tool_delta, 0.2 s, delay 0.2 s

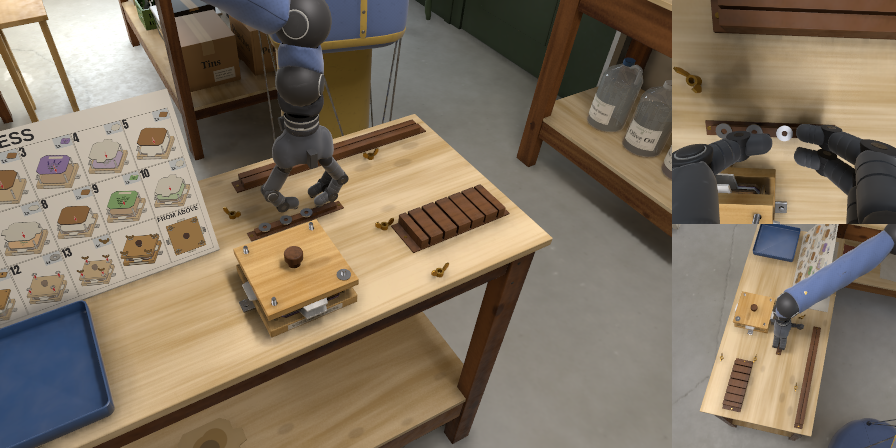R -62 728 799, -1 100 1, 90 1 44, 26, tips 0 -25 158, 15 23 160, -15 23 160. Base. Camera 1626, 0 70 71, 100 0 0

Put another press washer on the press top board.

R500500509499500500500t500500500i500500500m500500500 B500500500
